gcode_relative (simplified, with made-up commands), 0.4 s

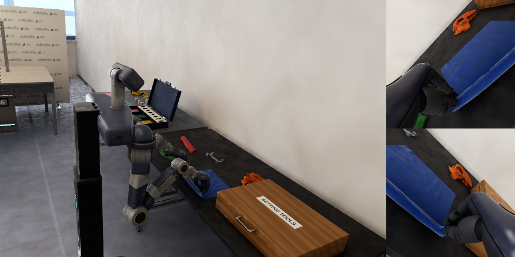R 446 -135 914, 22 0 -98, 96 16 22, 0, tips 15 41 125, 21 51 126, 4 48 126, -13 47 121, -28 48 110. L 444 122 912, 21 0 -98, -96 17 -21, 0, tips 13 -39 125, 19 -50 125, 4 -48 126, -13 -47 121, -27 -49 109. Base. Camera -288 -1385 1799, 43 83 -35, 90 -43 8

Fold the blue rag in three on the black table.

T1 G91 G1 X20.5 Y1.8 Z4.6 A0.0 B11.8 C0.5 S0.0
T2 G91 G1 X23.2 Y1.1 Z6.0 A-0.1 B11.0 C0.2 S0.0
